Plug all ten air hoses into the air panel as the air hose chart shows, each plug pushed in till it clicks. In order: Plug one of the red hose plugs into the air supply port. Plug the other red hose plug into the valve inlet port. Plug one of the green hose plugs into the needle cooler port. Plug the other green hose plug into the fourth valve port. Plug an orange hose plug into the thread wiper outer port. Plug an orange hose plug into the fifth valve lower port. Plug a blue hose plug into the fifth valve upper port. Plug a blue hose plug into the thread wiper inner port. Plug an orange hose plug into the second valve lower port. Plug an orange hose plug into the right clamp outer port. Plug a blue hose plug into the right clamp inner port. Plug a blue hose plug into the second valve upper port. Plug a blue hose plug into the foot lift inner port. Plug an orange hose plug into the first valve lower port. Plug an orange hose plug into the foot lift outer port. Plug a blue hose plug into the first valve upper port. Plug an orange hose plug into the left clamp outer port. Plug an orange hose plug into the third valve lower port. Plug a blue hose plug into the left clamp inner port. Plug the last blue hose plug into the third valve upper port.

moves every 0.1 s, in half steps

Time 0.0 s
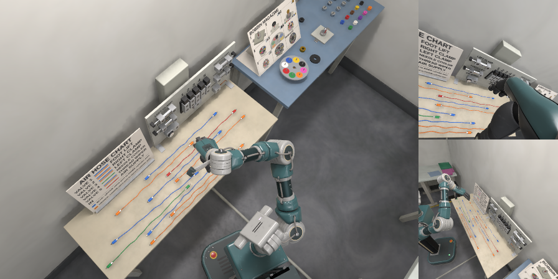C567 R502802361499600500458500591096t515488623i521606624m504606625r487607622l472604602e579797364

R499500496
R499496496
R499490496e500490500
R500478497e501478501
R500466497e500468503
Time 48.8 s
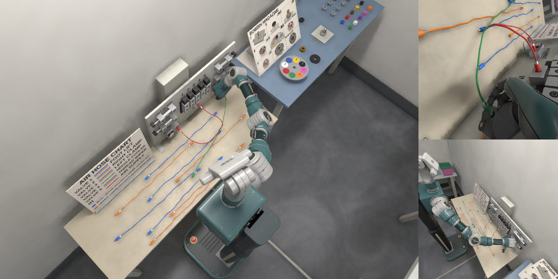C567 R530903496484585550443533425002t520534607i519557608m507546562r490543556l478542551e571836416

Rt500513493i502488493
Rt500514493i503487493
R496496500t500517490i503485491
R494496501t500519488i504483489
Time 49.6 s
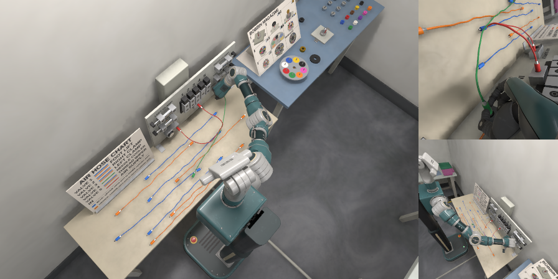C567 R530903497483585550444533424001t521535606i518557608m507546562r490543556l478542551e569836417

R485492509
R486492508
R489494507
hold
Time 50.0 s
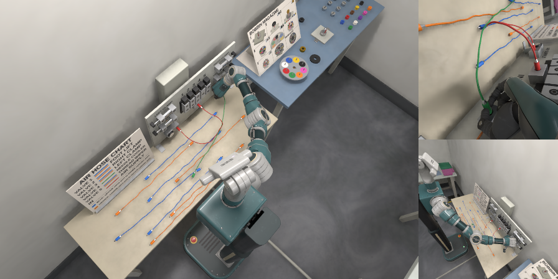C567 R529903497482585550444533424001t522536606i518557608m507546562r490543556l478542551e567835418

hold
R494494501t498515491i503485491
R499496497503502502500t498506497i501494497
Rt500499500i500501500
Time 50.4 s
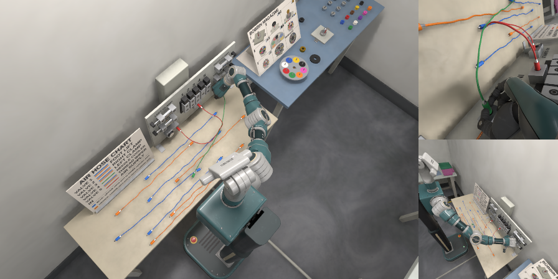C567 R529903497482584551444533424001t523535606i519557608m507546562r490543556l478542551e568836417

R499498497502504501500
R500500496502512504500t500498500i500502500
R505502492503524507500t500498500i500502500
R508502488505530508500t499495500i499506500m500500501r500499501l500500501
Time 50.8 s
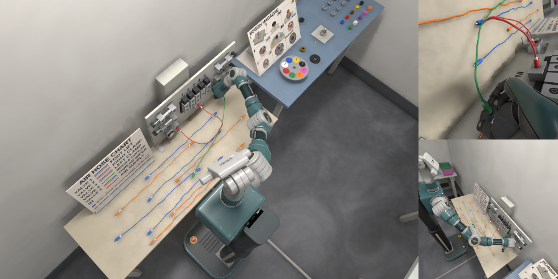C567 R529903498484583553437533430005t523533606i518559607m507546562r490543556l478542551e572838415

R508502488505528508500t497495500m500499505r500498504l500499504
R504500490503518507500t495495500m500499506l501497504
Rt497500500m500500506r500498506l501499504
Rt498501500m500500506r500499504
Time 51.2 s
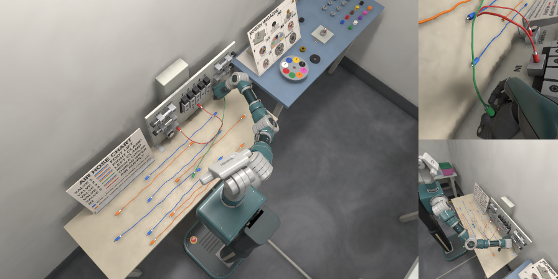C567 R530904496488581557426531440012t518528606i518565608m507545568r490541560l478539555e578841411

Rm500499505l500500502
Rt499503500i500497500m500499505r500500504l500499504
R500498496499496497500t499505500i500495500
R499496497499494497500i501495500
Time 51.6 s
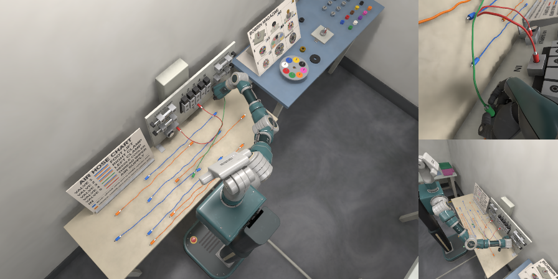C567 R530904496488582557427532439007t518531607i518562608m507544574r490540565l478539559e578841411

Ri501495500
R499498497500498500500t500497500i501495500
Ri500495500
Rt500501499i500498499
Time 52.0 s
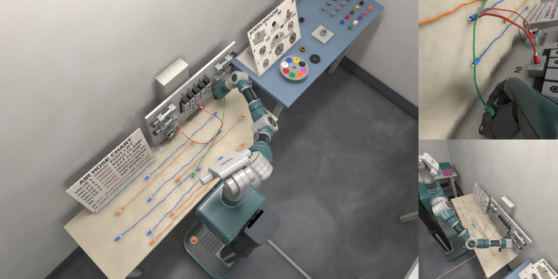C567 R530904496488582556429532438005t517531607i519557608m507544575r490540566l478539559e577840412

Rt501511495i501492494m500500497r500500498l501501498
R501498498498498499500t502518491i503487490r500500497
R501496498494494494500t502518490i503485489m500500497l501501497
R501494498490490489500t502517491i504483489m500500497r500500497
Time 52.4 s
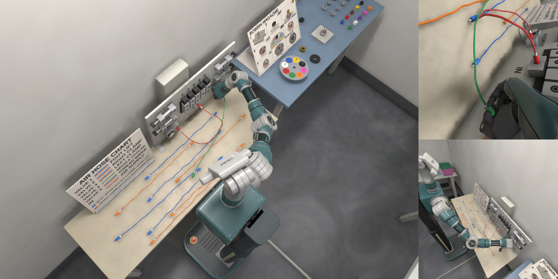C567 R530904497488583554430532436001t517534605i519556607m507544572r490540563l479540557e575840413

R500494496t502517491m500500497r500500497l500500498
R499494494498496496500m500500497l500500498
R497494498500498500500m500500497r500500497l500500498
R492494502500498500500
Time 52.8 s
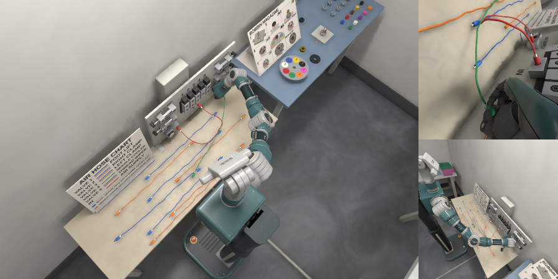C567 R530904497489585551434532432000t518535605i519556608m507544568r490540560l479540555e572838415

R487494506500498500500i504482488m500500497r500501497l500501498
R486494508
R486494508i504483488m500500497l500501498
R489494507t501516492r499501498l500501498
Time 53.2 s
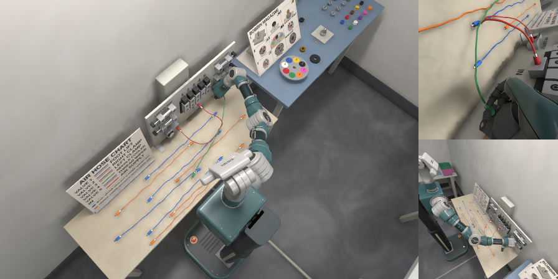C567 R530904497489586550435532431000t519535605i519556607m507544565r490541558l478541553e570837416

hold
R490494505m500501498
Rt500512494i502486492m500501499r500501500
R490494505t500504499i501495498r500500501
R491494504t500499500i499500500m500499501
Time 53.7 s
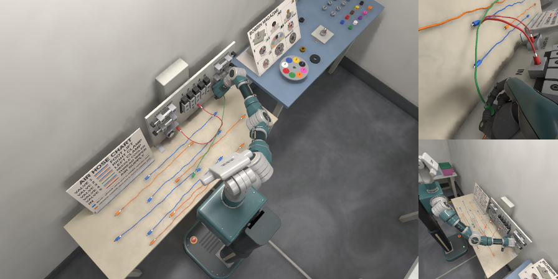C567 R530904497489586550435532431001t520535605i520556607m507545563r490542556l478542551e569837416

R496496500t499499500i498501500
R498496496500502500500t499498500i499502500
R500496496500504500500t499498500i500502500
R502496494t499496501i500504500
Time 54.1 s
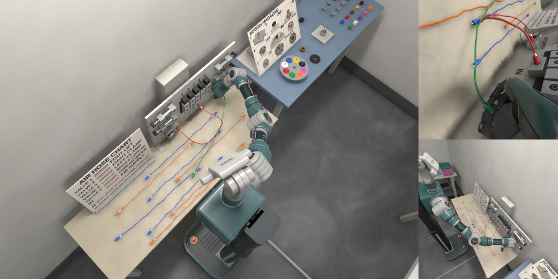C567 R529904497488585552434532432004t519532605i518559608m507544564r490542557l478542551e571838415

R501492491t499496501
R503486488t500497500i500502500
R510476478t499501500i499502500m500500505r500499504l500500503
R514466464497502498500m500500506l500499504
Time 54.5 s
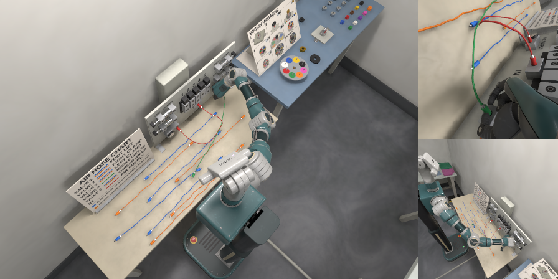C567 R530901496489585551434532432009t519529606i518562608m507544565r490541558l478542552e575838414

R515450446492508495500m499500508l501497504
R513440428485514493500m499500506r500500502l501498504
R507432407474524488500r500500502l500500503
R499430393466532486500m500500502r500500502l500500503
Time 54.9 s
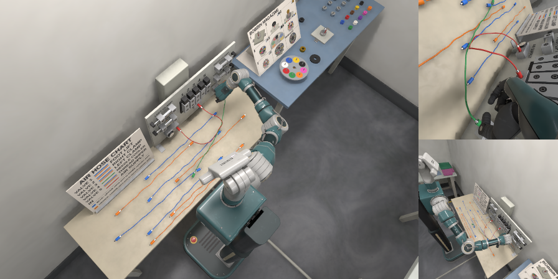C567 R533890482498590543429529436008t518531606i518564608m506543573r490541562l479539557e589836409

R487438383463538484500r500500502
R478452377463542484500m500500501r500500502
R467474373465544485500r500500502l501500501
R457492373467544489500r500500502
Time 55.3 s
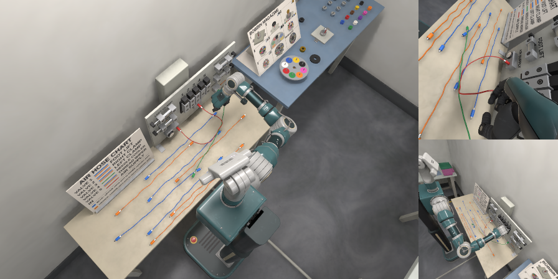C567 R530880457517597519415524452008t518531606i518564608m506543574r490541564l478539559e597834406

R447512374470542491500
R441522377471542493500
R437530379474542496500
R437534382477542499500
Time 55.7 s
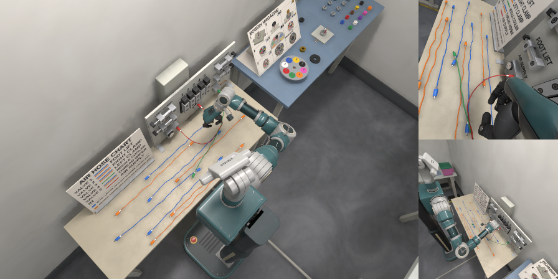C567 R519884431524597493406522475008t518531606i518564608m506543574r490541566l479539559e597841400

R437536382479542503500
R437536382481542507500
R437536382483540508500
R437538382484540511500
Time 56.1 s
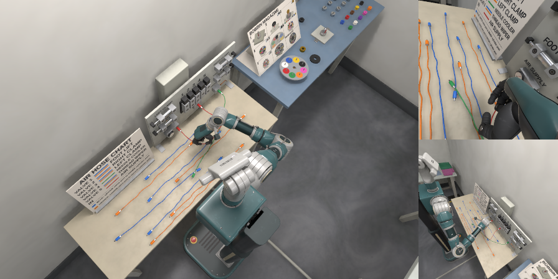C567 R506891406516595474401517500008t518531606i518564608m506543574r490541566l479539559e595852389

R441546387484538514500e495558402
R450558395487538518500e499554386
R470574420485536519500
R488584448487534520500
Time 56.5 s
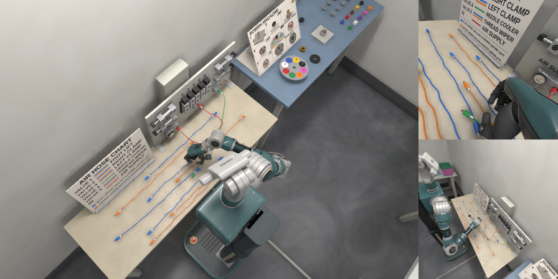C567 R495903385497592462404507525008t518531606i518564608m506543574r490541566l479539559e595863368

R505574477490526515500
R512554496494518510500
R510528504
R503512502
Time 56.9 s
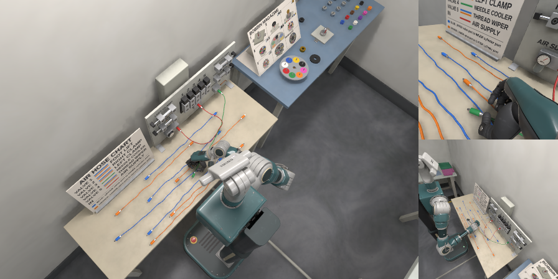C567 R496914383484589458408502538008t518531606i518564608m506543574r490541566l479539559e598863357

R498502499502500501500
hold
hold
R496512488500502500500
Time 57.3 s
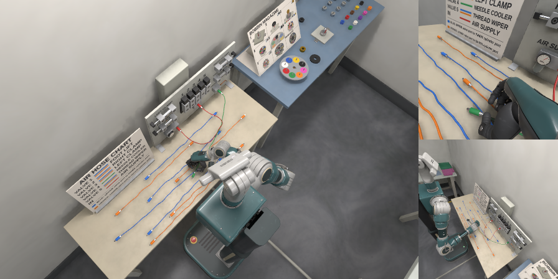C567 R496915383484590459408501538008t518531606i518564608m506543574r490541566l479539559e598863357

R495526478500504500500
R492534471500504500500
R493534474500504500500
R495534482
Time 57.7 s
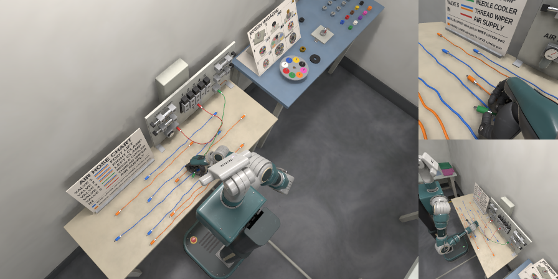C567 R495921378483589459409501541008t518531606i518564608m506543574r490541566l479539559e597865352

R498530492
R498518496
hold
R502508497
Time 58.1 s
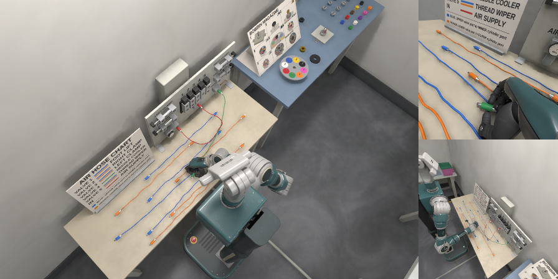C567 R494924377482590459409500541007t518531606i518562606m506543574r490541566l479539559e596865351

Ri500502502m500501501
Ri499502503
Rt500503500i500500502
R502506494t500505500i500497502
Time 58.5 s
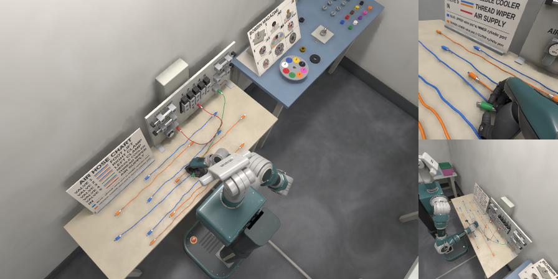C567 R494924377482590459409500541007t518531606i518562606m506544574r490541566l479539559e596865351

R500506493
Ri499502501
Ri499503501
Rt500502498i500497499m500500499r500500499
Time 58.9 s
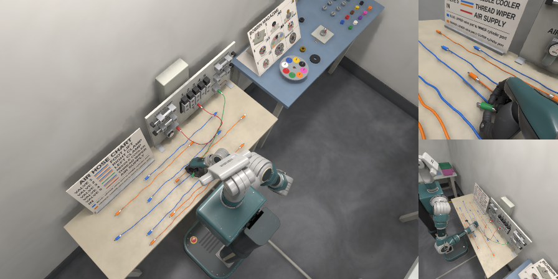C567 R494924377482590459409500541002t518535606i518562606m506544574r490541566l479539559e596865351

Rt501507495i502491497m500500497r500500497l500500497
Rt501511493i502487495
R502502497t501511494i502488495m500500497r500500497
R502498497m500500497r500500497l501500498
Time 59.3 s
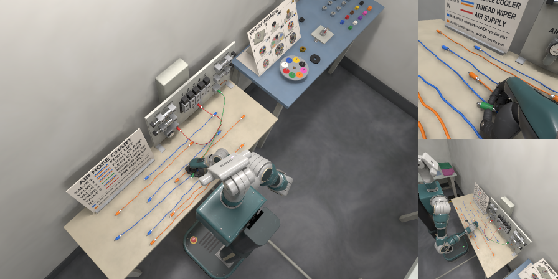C567 R494924377482590459409500541000t518537604i519559605m506544571r490541563l479539557e596865351

R504494498t501511495m500500497l501501498
R501488498t501512494i502488495m500500497r500500497l501501498
R500486500m500500497l500500498
Rm500500497r500501497l500500498
